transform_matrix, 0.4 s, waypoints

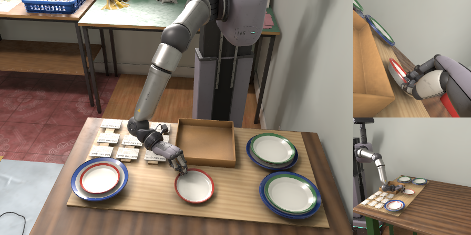R 562 -317 43, 46 36 -81, 65 49 59, 0, tips 13 31 104, 19 42 105, 5 41 103, -9 36 46. Base. Camera 1228 -450 796, -77 13 -62, 16 99 1
matrix: -0.609 0.645 0.462 0.562 0.793 0.489 0.362 -0.317 0.008 0.587 -0.810 0.043; gripper: 0.000; thumb: 0.013 0.031 0.104; index: 0.019 0.042 0.105; middle: 0.005 0.041 0.103; ring: -0.009 0.036 0.046
base: 0.000 0.000 0.000

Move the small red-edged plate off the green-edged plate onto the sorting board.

matrix: -0.609 0.745 0.272 0.561 0.793 0.571 0.213 -0.318 0.003 0.346 -0.938 0.029; thumb: 0.013 0.029 0.103; index: 0.019 0.043 0.105; middle: 0.005 0.043 0.103
